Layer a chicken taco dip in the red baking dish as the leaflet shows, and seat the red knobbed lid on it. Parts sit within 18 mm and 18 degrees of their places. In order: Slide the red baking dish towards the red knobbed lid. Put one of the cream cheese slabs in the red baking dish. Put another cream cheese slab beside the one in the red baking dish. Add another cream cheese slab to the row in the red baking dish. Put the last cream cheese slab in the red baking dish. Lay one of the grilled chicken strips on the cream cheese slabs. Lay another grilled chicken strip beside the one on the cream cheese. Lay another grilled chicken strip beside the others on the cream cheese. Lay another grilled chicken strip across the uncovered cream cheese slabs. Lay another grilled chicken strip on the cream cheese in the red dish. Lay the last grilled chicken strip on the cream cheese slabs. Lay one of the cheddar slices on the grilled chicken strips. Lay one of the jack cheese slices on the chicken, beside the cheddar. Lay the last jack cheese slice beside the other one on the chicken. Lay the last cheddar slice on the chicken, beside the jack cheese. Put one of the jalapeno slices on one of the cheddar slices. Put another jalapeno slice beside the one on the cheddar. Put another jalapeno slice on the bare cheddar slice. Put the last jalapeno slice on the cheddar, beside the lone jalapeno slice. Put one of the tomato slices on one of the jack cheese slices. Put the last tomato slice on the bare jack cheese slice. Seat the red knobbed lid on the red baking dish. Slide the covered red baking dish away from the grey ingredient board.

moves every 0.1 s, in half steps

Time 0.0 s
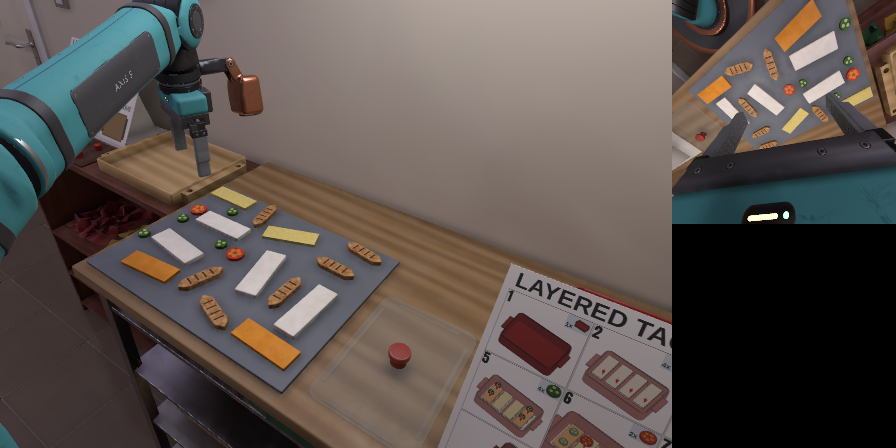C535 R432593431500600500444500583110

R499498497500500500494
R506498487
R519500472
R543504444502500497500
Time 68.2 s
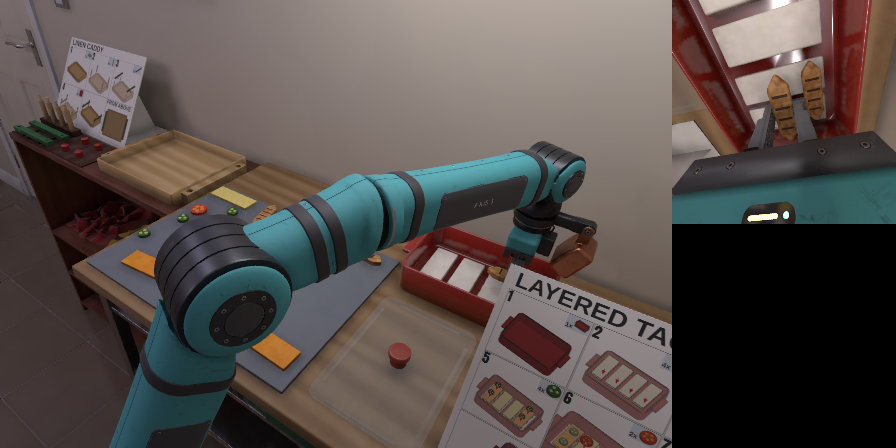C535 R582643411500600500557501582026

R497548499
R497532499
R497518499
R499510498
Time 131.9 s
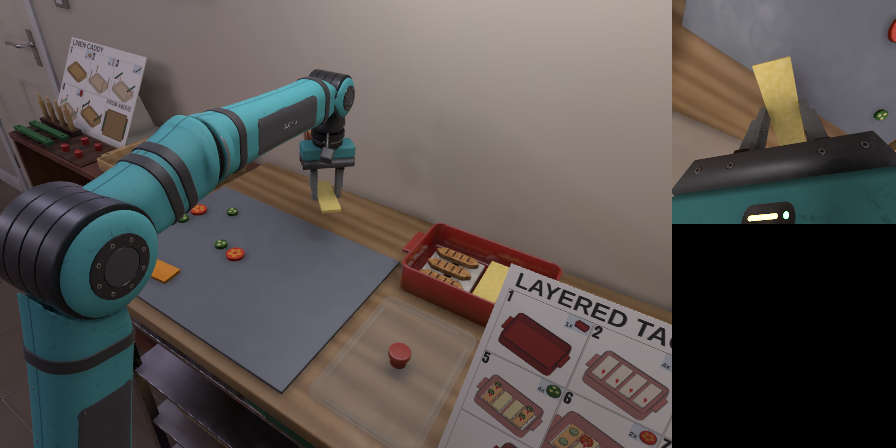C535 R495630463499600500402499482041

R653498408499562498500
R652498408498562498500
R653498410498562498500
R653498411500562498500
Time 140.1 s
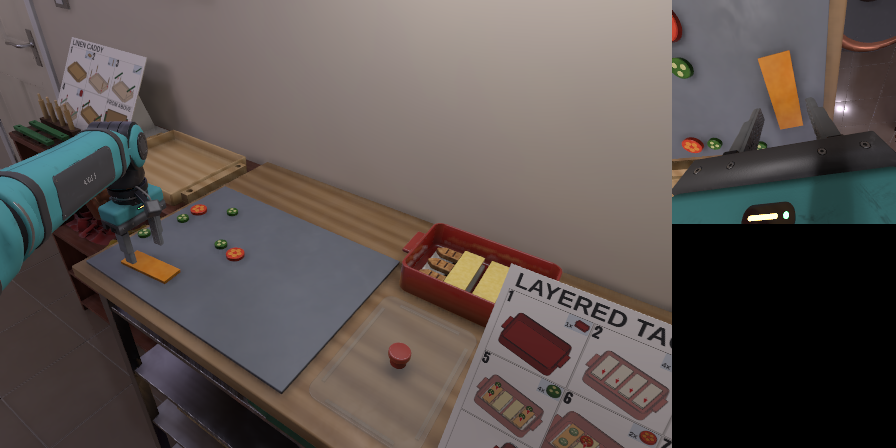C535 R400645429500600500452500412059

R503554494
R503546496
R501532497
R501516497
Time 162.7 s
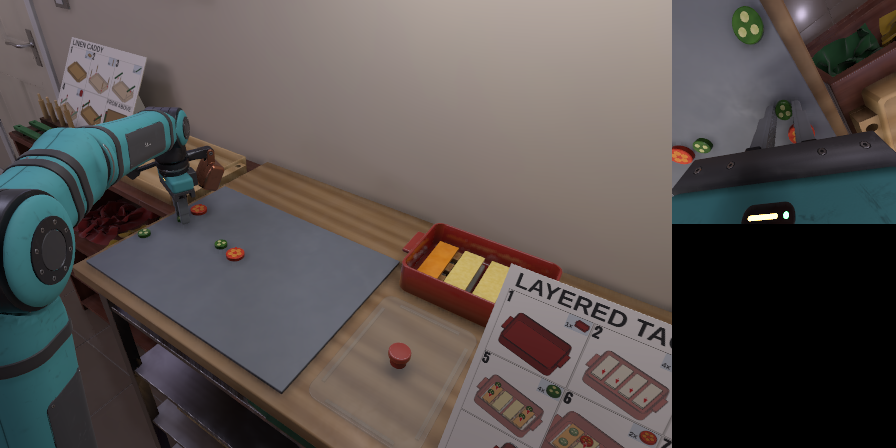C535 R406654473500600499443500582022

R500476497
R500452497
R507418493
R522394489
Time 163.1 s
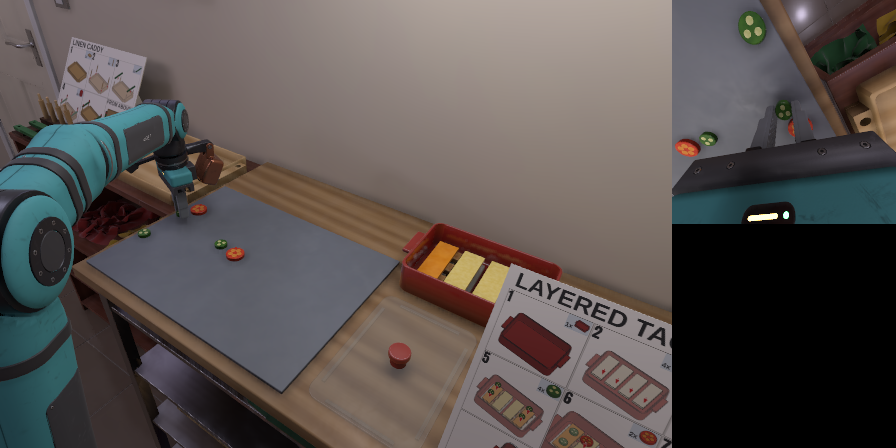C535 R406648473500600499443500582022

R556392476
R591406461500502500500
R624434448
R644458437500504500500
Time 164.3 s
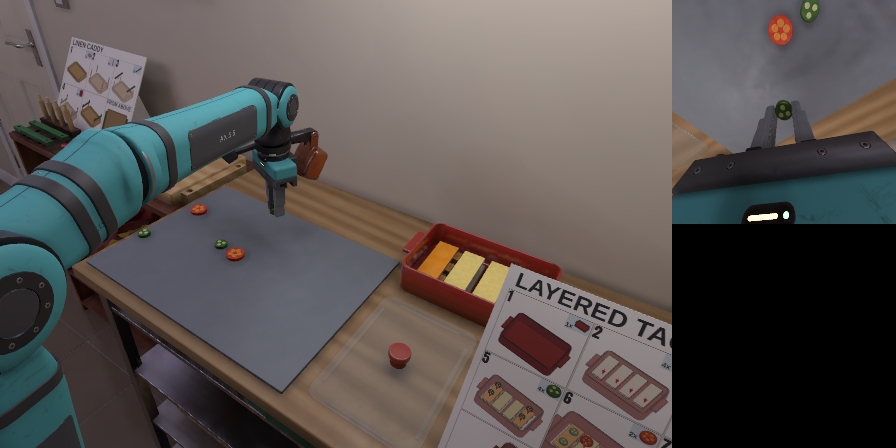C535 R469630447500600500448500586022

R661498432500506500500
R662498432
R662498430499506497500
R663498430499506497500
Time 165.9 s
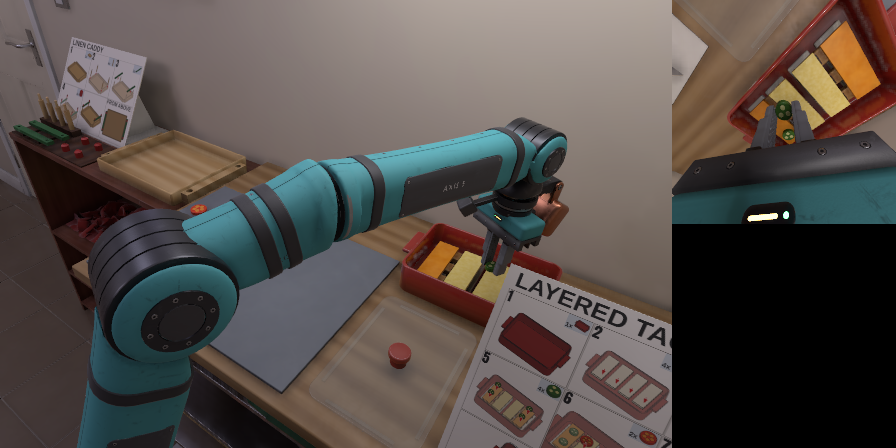C535 R572631405500600500458500591022

R586526463
R550526477
R523522489
R508514497
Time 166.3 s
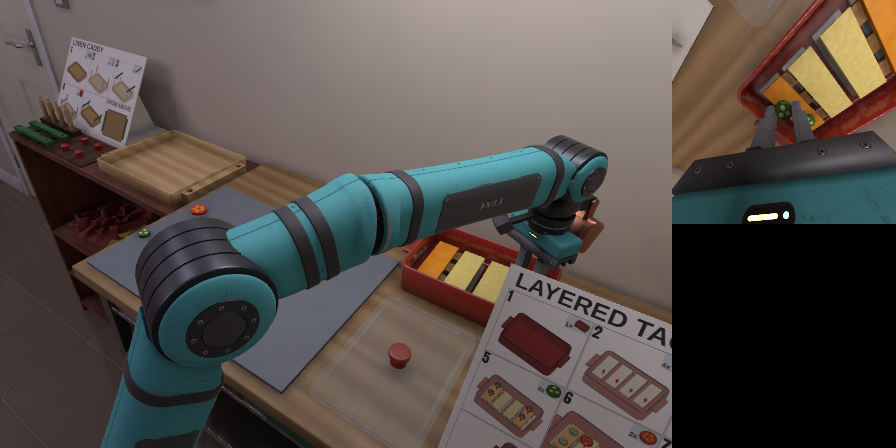C535 R583635400500600500458500591022

hold
hold
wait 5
R497498501
hold
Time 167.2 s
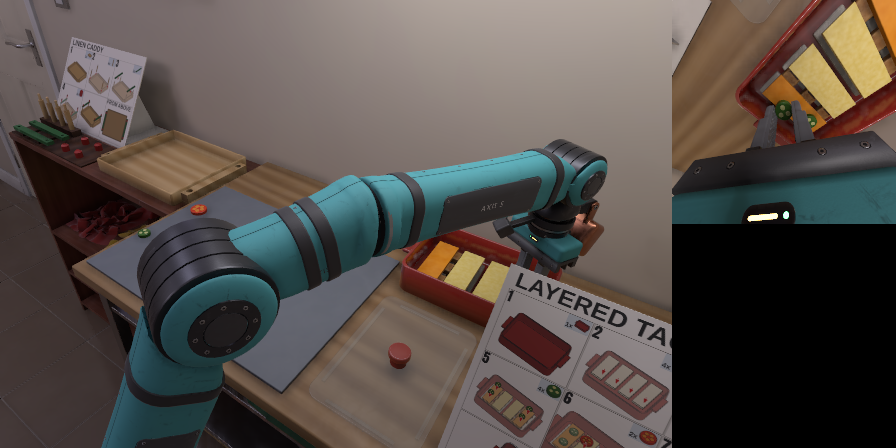C535 R583636400500600500458500591022

hold
R496516500
R496534500
R496546500
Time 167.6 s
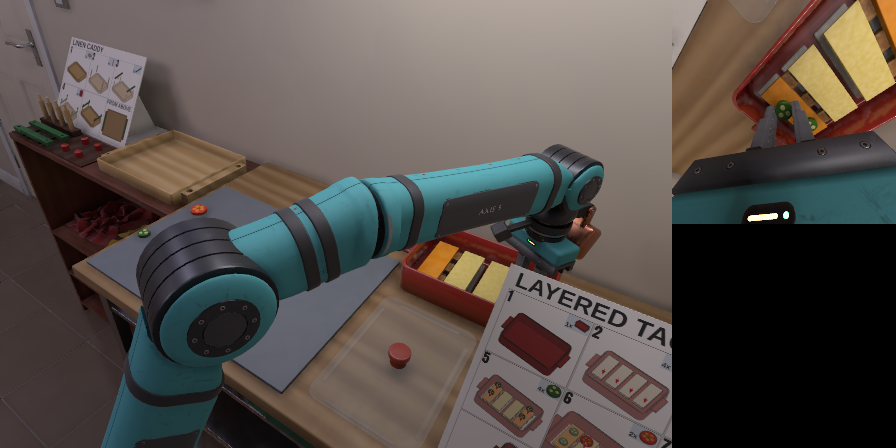C535 R583640401500600500458500591022

R497544501
R497534501
R497522501
R498512499
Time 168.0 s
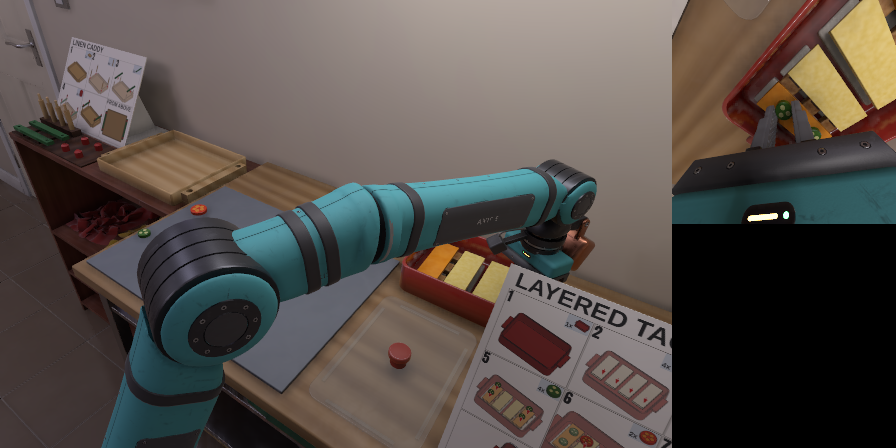C535 R583645401500600500458500591022

R498504499
hold
hold
hold
R498496499500500500511
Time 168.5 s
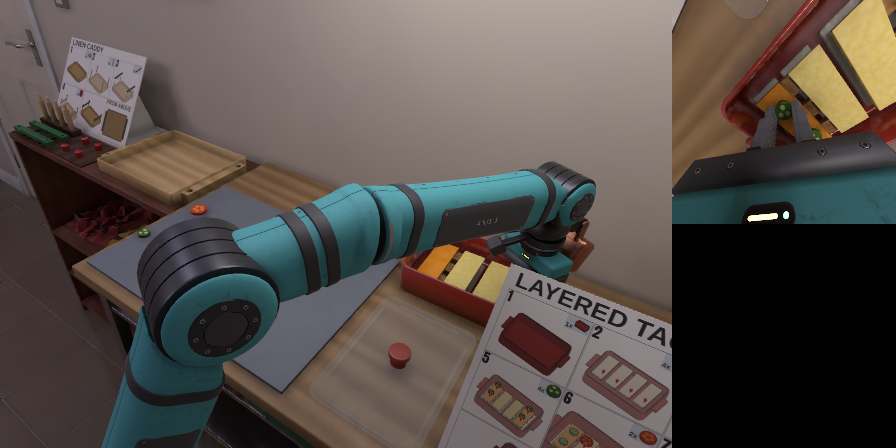C535 R583646401500600500458500591022

hold
hold
R498498499
R498486499
R498466499
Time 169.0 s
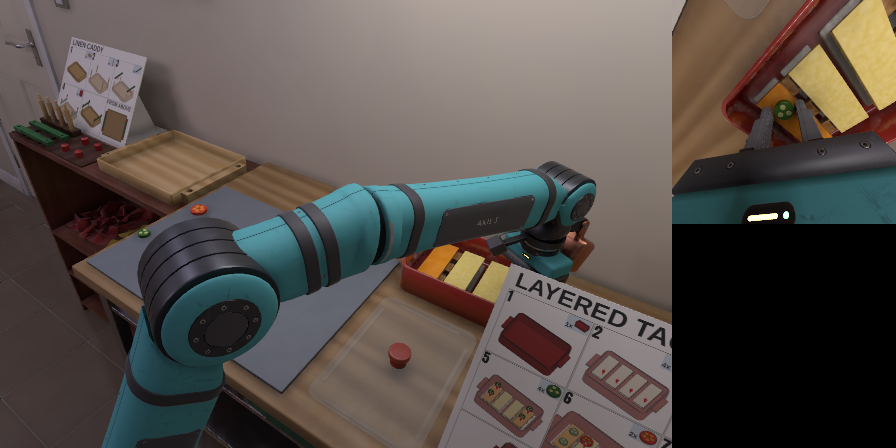C535 R583646401500600500458500591033

R490440502
R474422508
R441422519500502500500
R397438531500504500500
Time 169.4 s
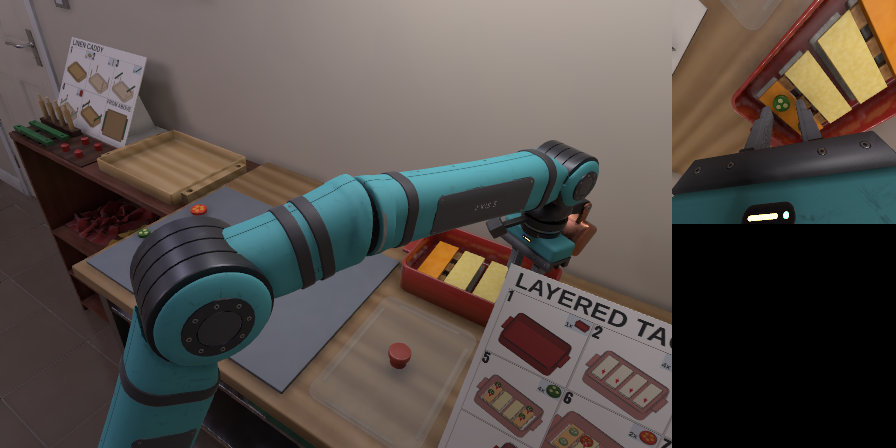C535 R580636402500600500458500591033

R362460542500506500500
R339480550500508500500
R332494552500510500511
R331500553502512501500
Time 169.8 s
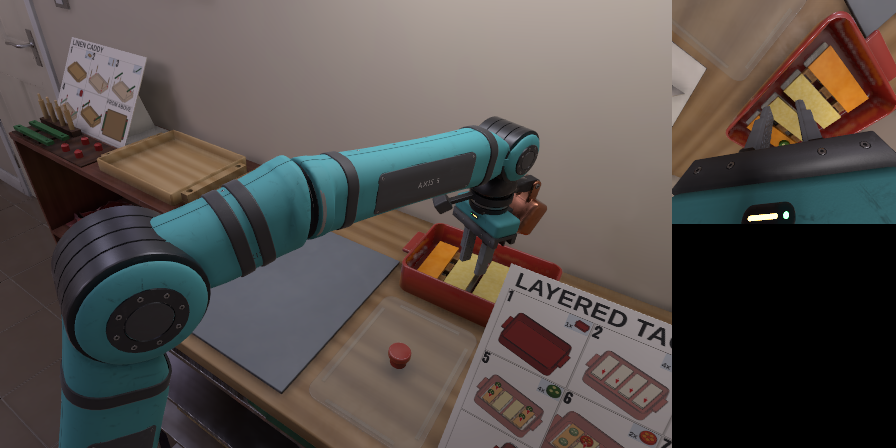C535 R557631409501600500462501592034

R331504553502514501500
R330504553501514503500
R329504551501514503500
R329504552499514502500
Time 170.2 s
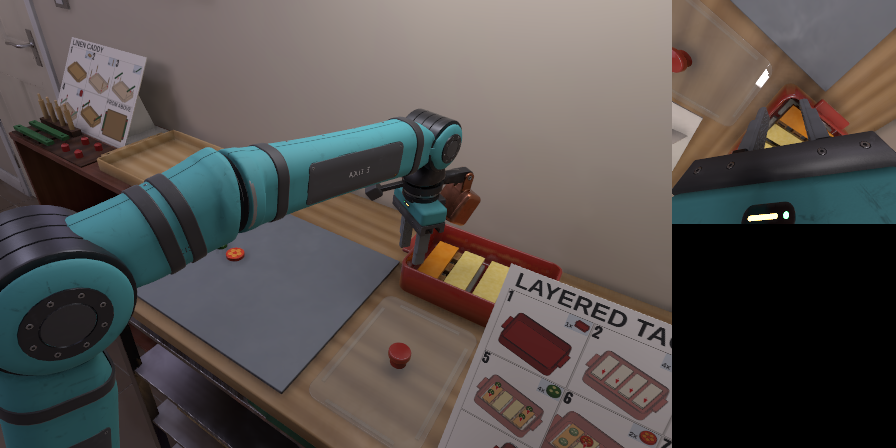C535 R530632418500600500469500595044

R329504551500514500500
R329504552502514501500
R331504553502514501500
R331504552501514502500
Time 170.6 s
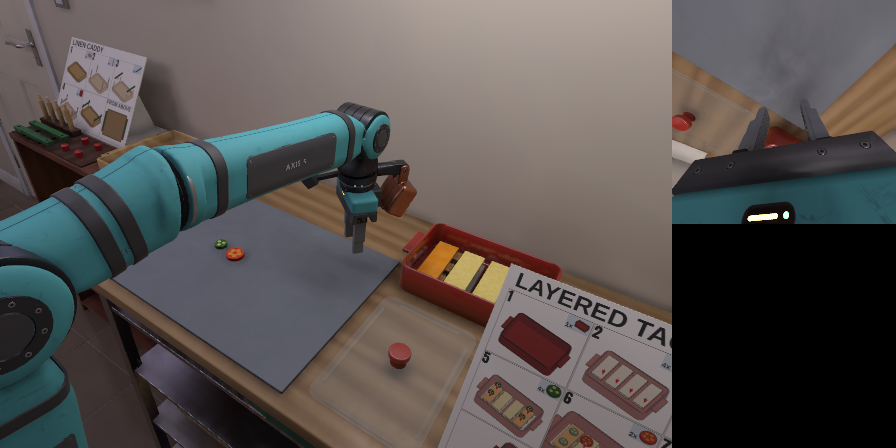C535 R502633427501600500476500597044

R330504553501514502500
R330504552502514502500
R330504553502514502500
R330504552500514502500
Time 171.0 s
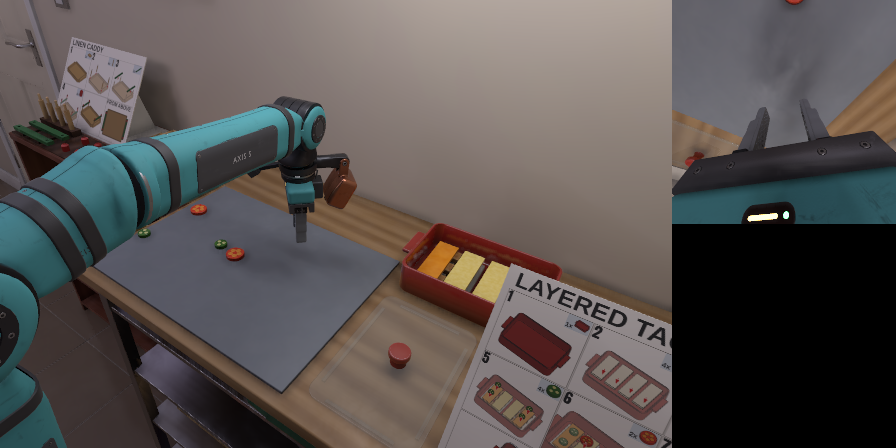C535 R475634435501600500484500599044

R329506553500512502500
R329508552500512502500
R338516550
R356526544502506502500
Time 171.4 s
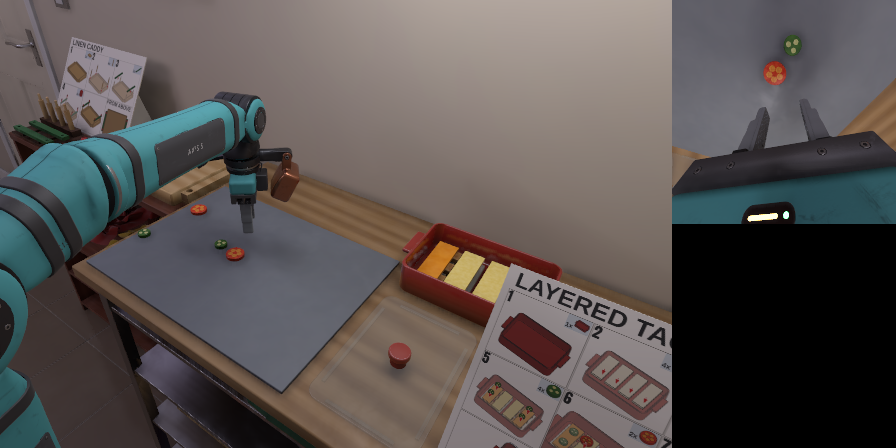C535 R448635444501600499490501600044

R390534534
R430536520
R463530509
R484520505
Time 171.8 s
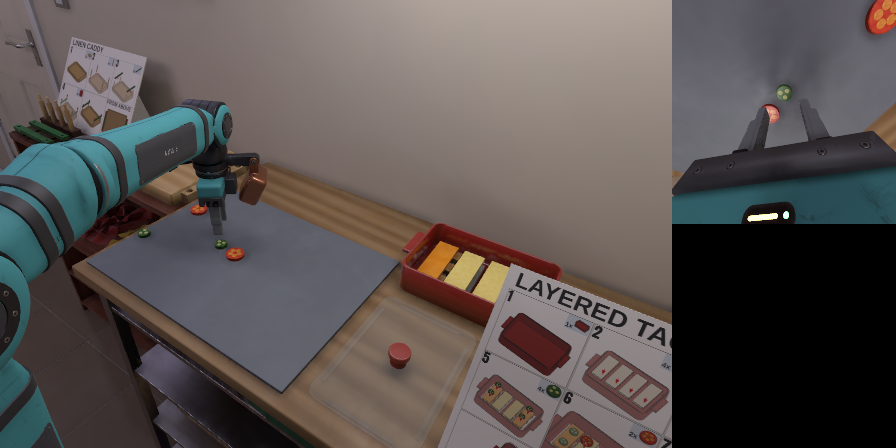C535 R434641448500600500492500600044

R494512501
hold
hold
hold
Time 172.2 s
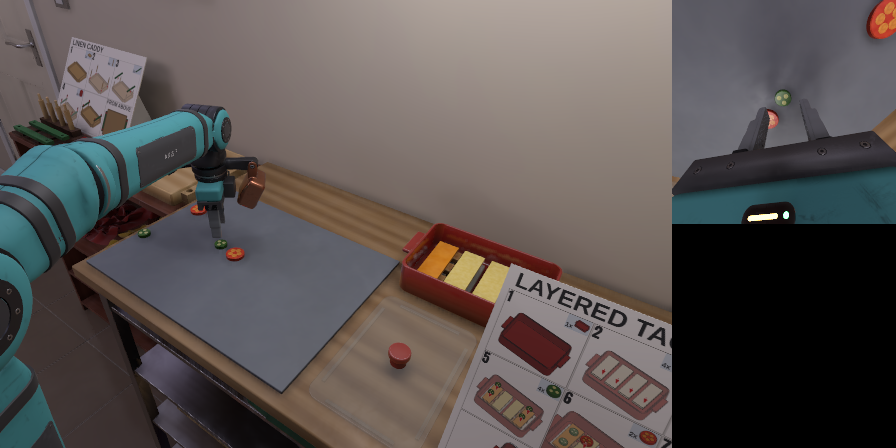C535 R434643449500600500492500600044

hold
hold
hold
R501496494
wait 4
R500514498
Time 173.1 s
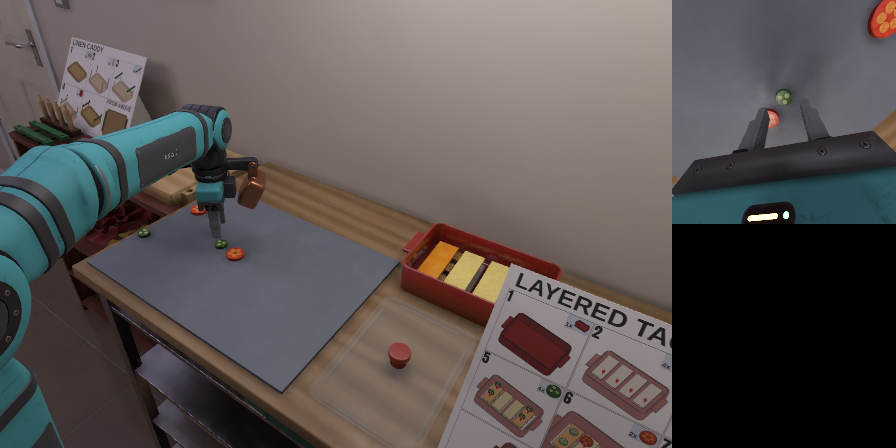C535 R434643449500600500492500600044

R498532498
R498548496
R498554496
R500546496
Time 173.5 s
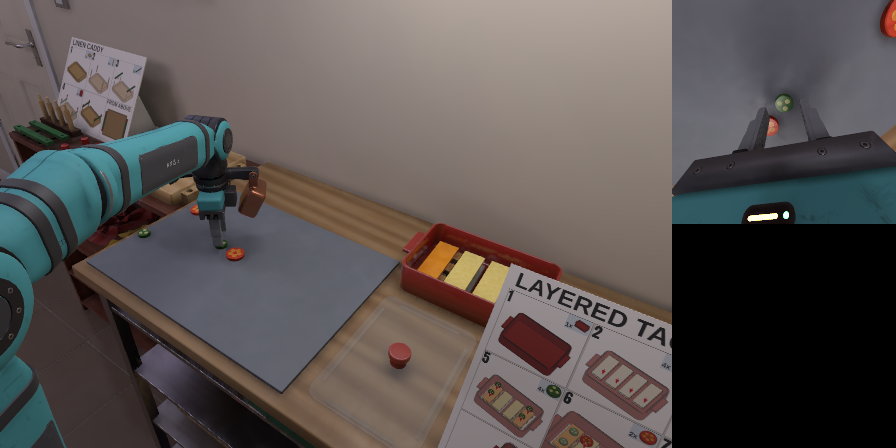C535 R434649448500600500492500600044

R500532498
hold
R498504498500500500476
hold
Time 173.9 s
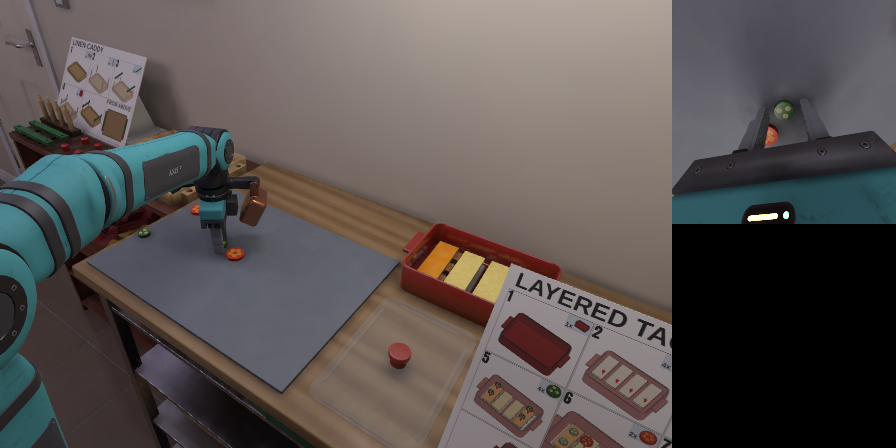C535 R434654448500600500492500600036

R500498498
R500498498
R500494498
R500476498
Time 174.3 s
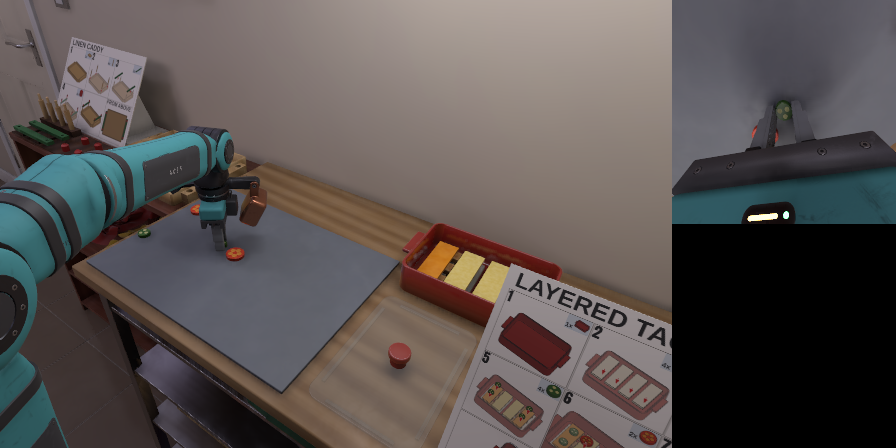C535 R434654448500600500492500600022

R500452496
R508418497
R523394494500502500500
R561392493500506500500
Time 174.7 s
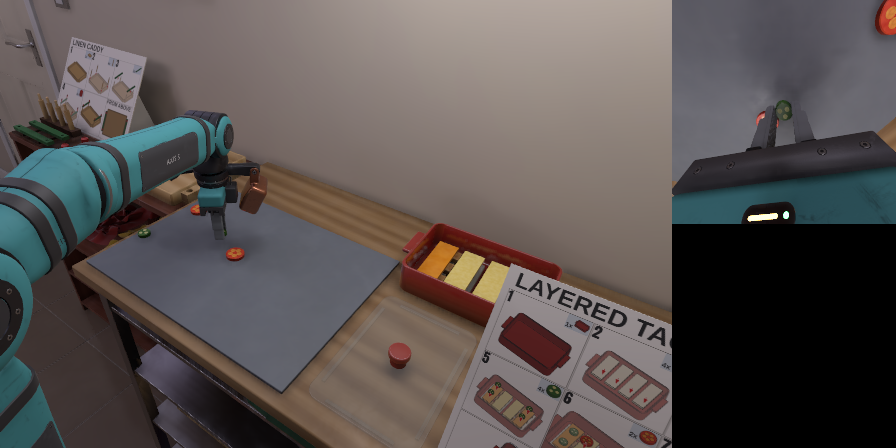C535 R435643448500600500492500600022

R599406488500512500500
R637434486500520500500
R657460483500528498500
R669480483500532498500
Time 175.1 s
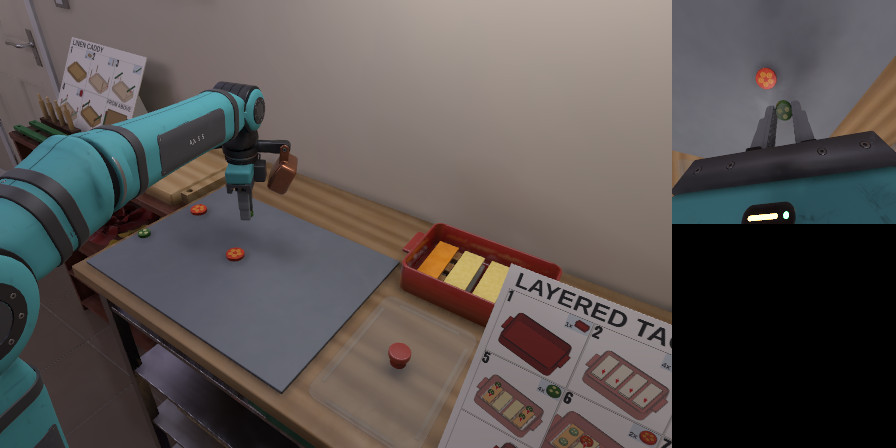C535 R453631447499600500501500600022

R674490482500534498500
R675496482500534498500
R677498482500534498500
R677500481500534498500
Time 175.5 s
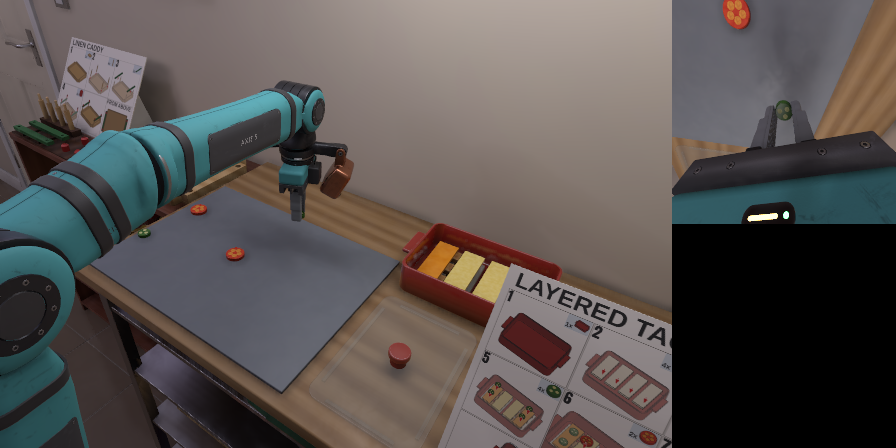C535 R481630445499600500520500598022

R676500481500536498500
R677500481500536498500
R676498482499536498500
R676500482499534498500
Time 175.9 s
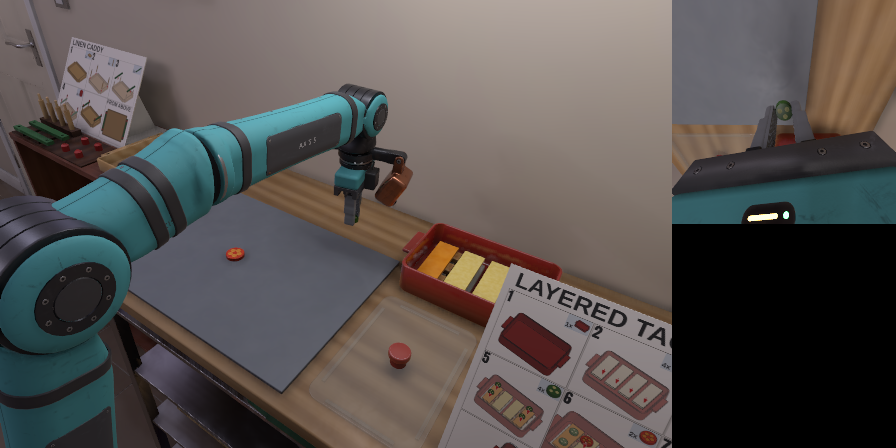C535 R509630442500600500538500592022

R677500483499534498500
R677502481499532498500
R674504483500528500500
R659512483500520500500
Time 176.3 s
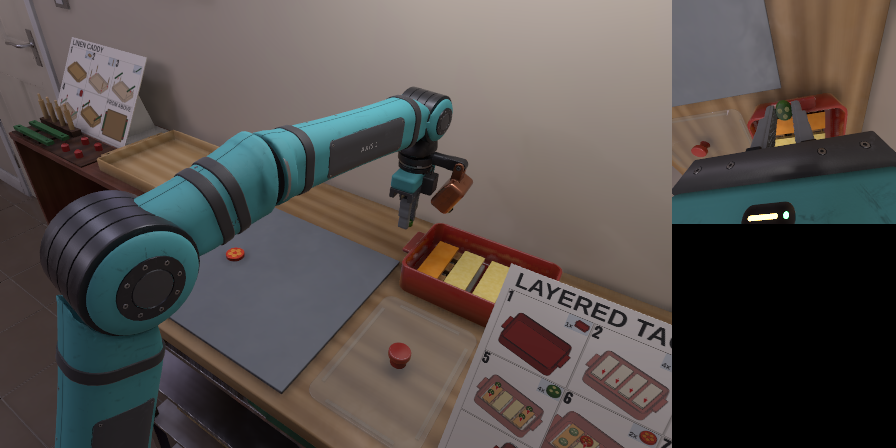C535 R537630440499600500554500584022

R636520486
R594526489501506497500
R557526491
R527522496
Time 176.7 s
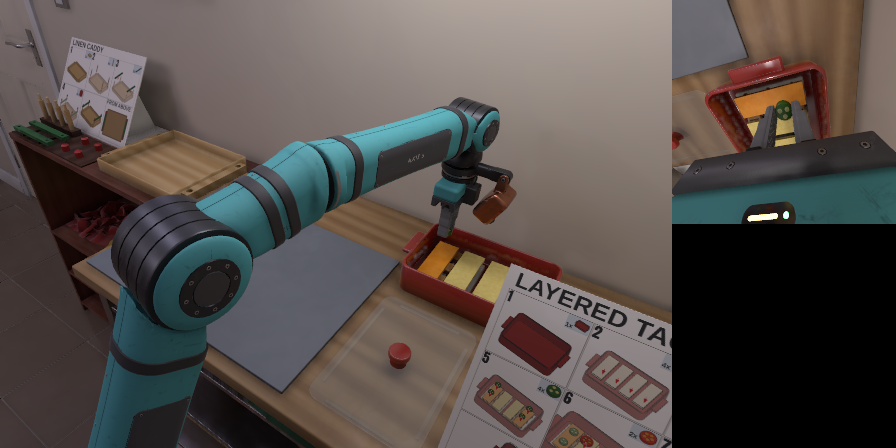C535 R555634438499600500558500581022

R510514497
hold
hold
hold
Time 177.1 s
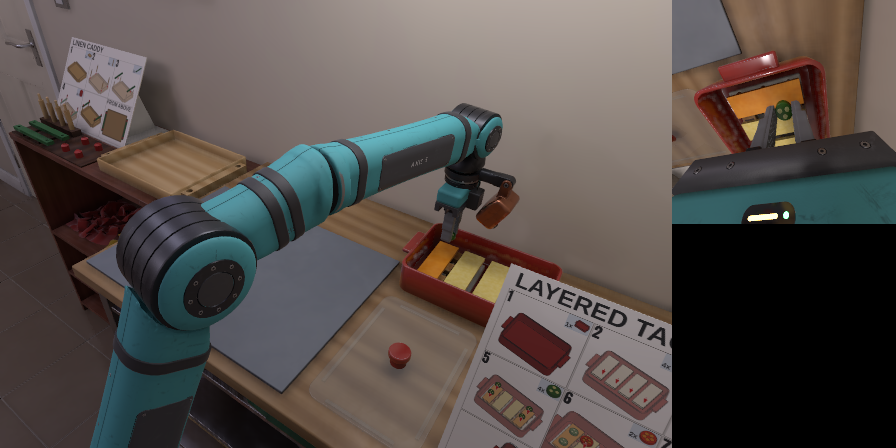C535 R557636438500600500559500581022

hold
R499516498
R500534497
R500546497
R500546497
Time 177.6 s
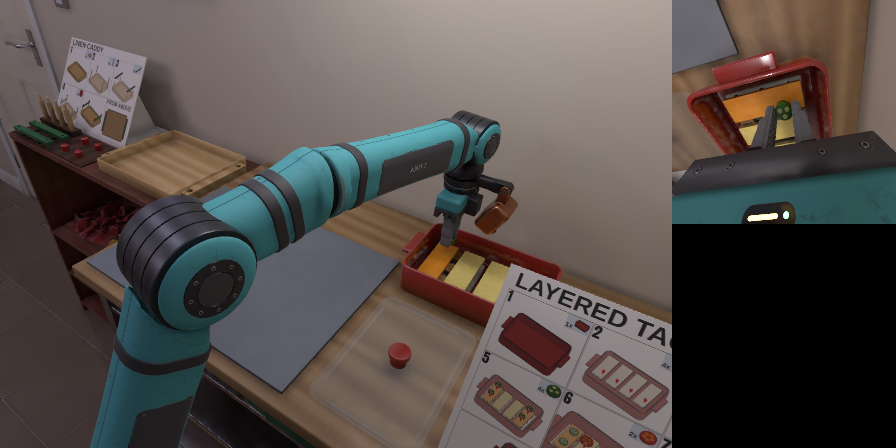C535 R557641438500600500559500581022

R498534497
R498524497
hold
hold
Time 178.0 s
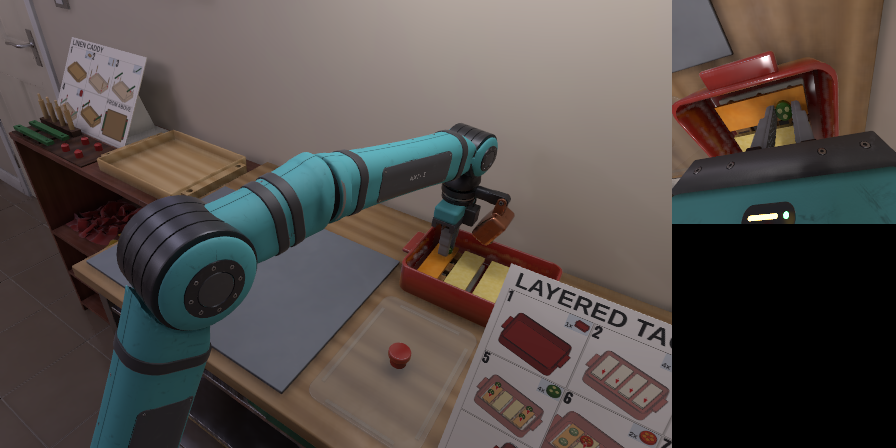C535 R557645438500600500559500581022

hold
hold
R499498498500500500511
hold
hold
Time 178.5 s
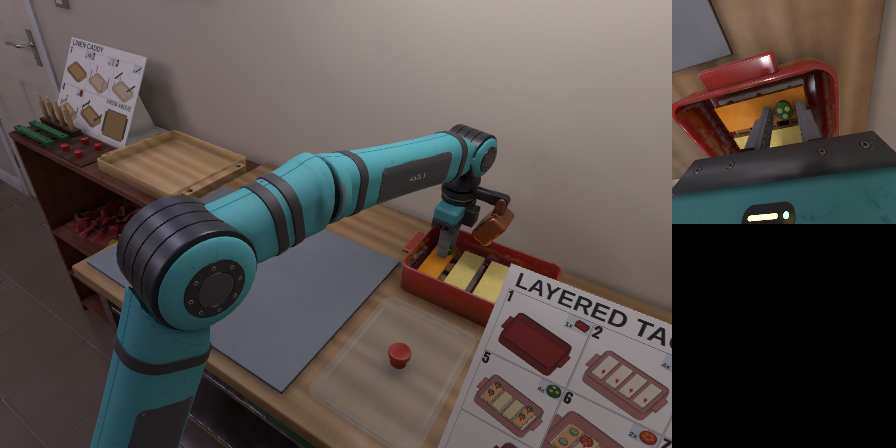C535 R557646438500600500559500581033

hold
R499494498
R499476498
R497454500
R483430500
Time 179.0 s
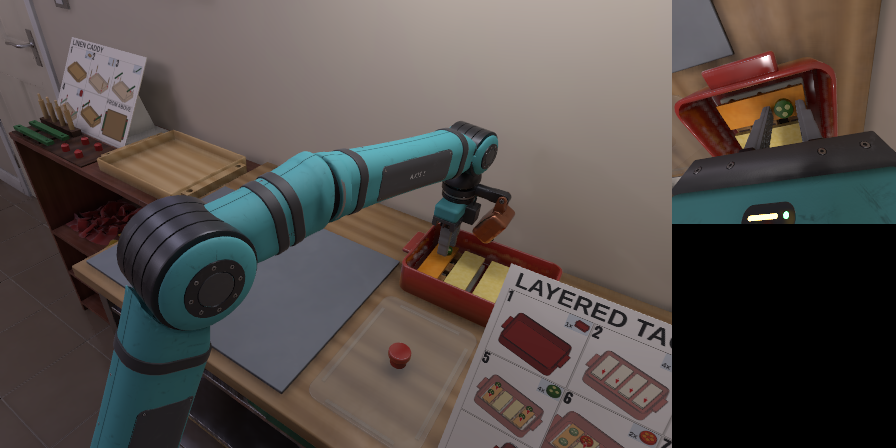C535 R557643438500600500559500581033

R462418503
R419428507
R376446513500498500500
R344470516500496500500
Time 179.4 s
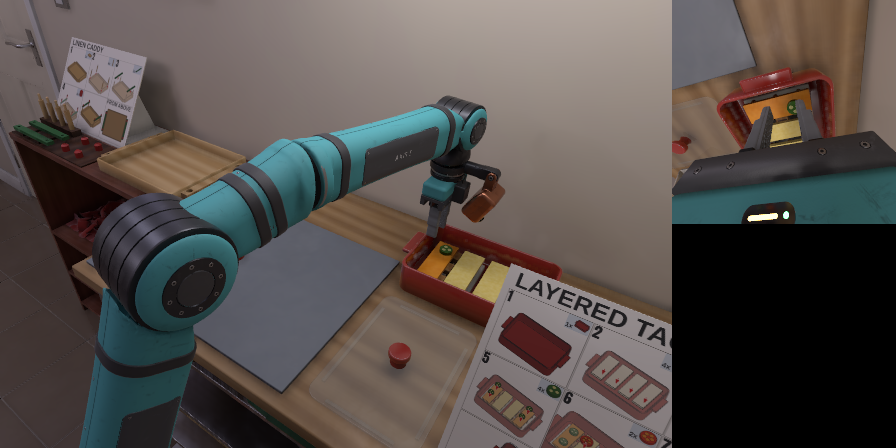C535 R547632439500600500558500581033

R330486517500496500511
R325498516500494500500
R326502517501494502500
R324504517501494502500
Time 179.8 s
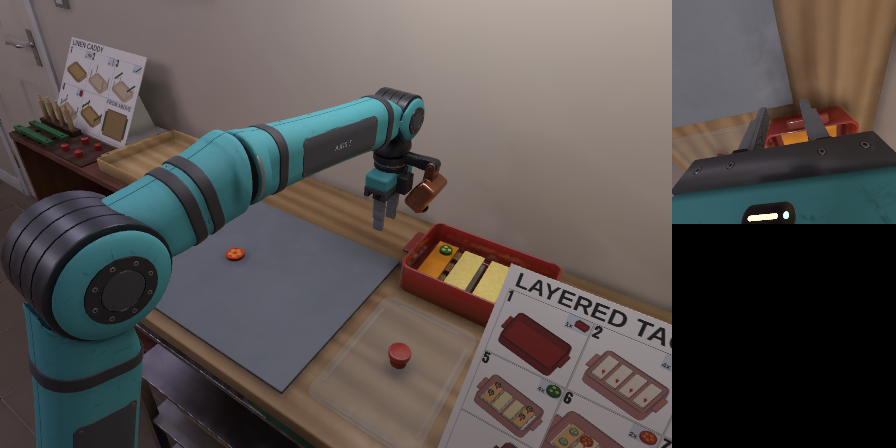C535 R519631442501600500556499583044

R325504517501494502500
R324504516499494503500
R325504517499494503500
R324504518501494502500
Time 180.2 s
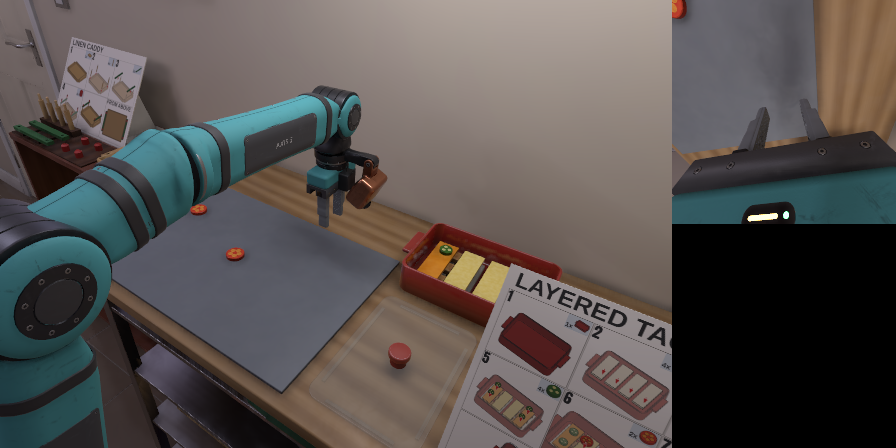C535 R491632445501600500553500585044

R325504518501492502500
R323502518501492502500
R324504518
R324504516501494502500
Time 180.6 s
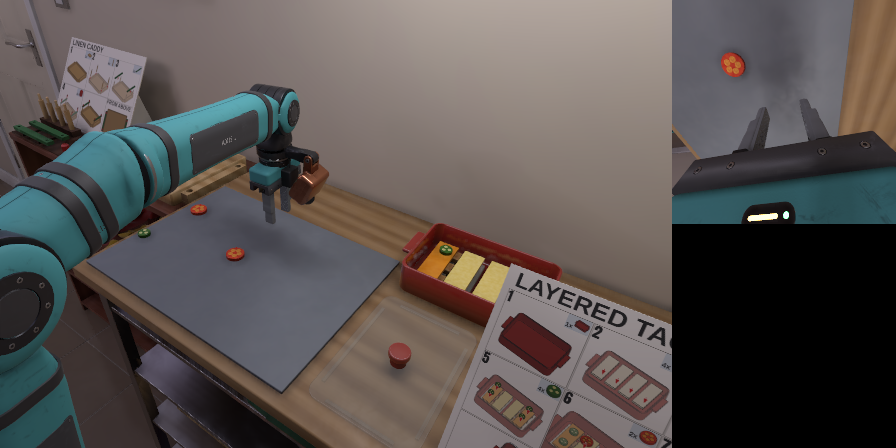C535 R463633449501600500550500587044

R323504517501494502500
R324504518501492502500
R324504518
R323504519499494503500
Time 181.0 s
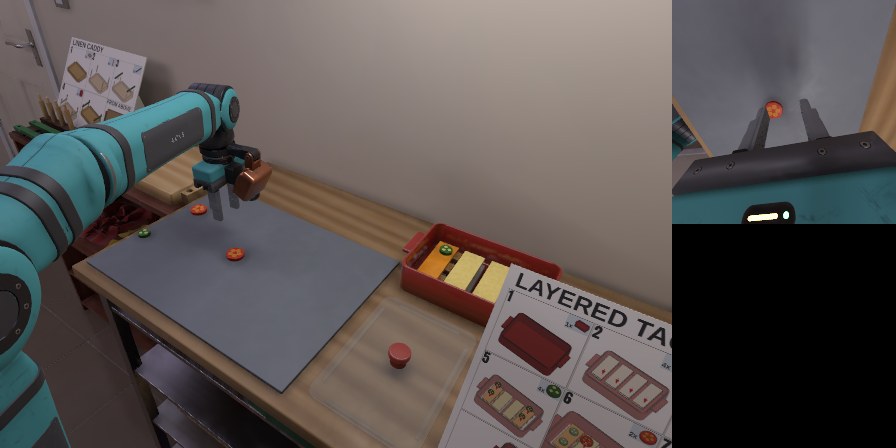C535 R435634452501600500547499588044

R324504519499494503500
R322508519501494502500
R327512517
R343520517501496502500
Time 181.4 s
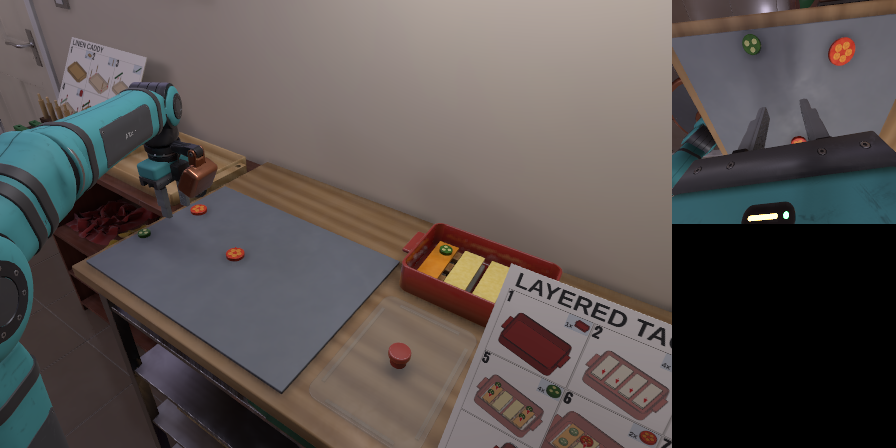C535 R407635455501600500545500590044

R366528513
R407534510
R444532505
R474526501
